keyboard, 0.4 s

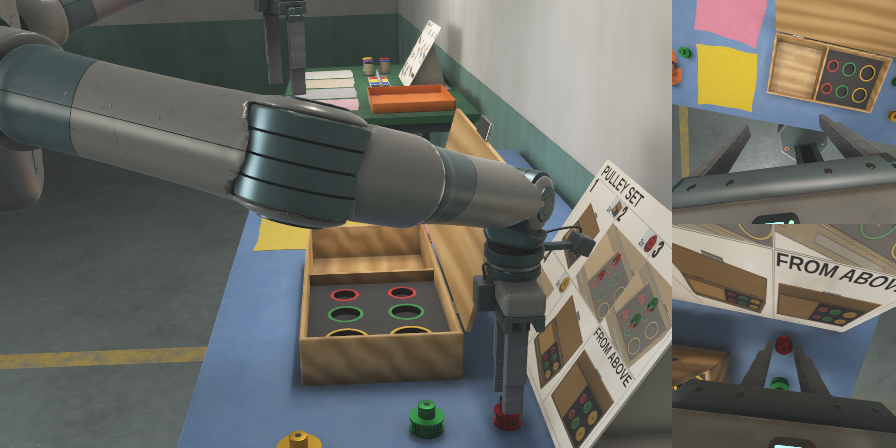R 197 532 841, 0 100 1, 1 1 -100, 40. L -95 207 1340, 0 100 0, 34 0 -94, 128. Base. Camera 1379, -1 33 94, 100 4 0

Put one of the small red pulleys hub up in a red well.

R> a1 f4 x3
